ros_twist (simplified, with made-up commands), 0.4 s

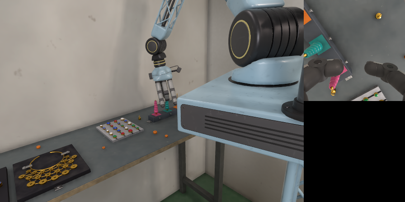R 542 -238 129, -13 -6 -99, -66 75 4, 31, tips 0 -29 158, 30 123 159, 0 26 161, -30 124 157. Base. Camera -55 582 457, 62 -72 -31, -77 -63 -7

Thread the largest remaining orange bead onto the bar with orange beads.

twist: {linear: {x: -0.041, y: 0.213, z: -0.100}, angular: {x: 0.07, y: -0.19, z: 0.01}}
gripper: {position: 0.031}
thumb: {thumb_x: 0.000, thumb_y: 0.000, thumb_z: 0.000}
index: {index_x: 0.000, index_y: 0.002, index_z: -0.003}
middle: {middle_x: 0.000, middle_y: 0.000, middle_z: 0.000}
ring: {ring_x: 0.000, ring_y: 0.000, ring_z: 0.000}
cmd_vel: {linear: {x: 0.000, y: 0.000}, angular: {z: 0.000}}
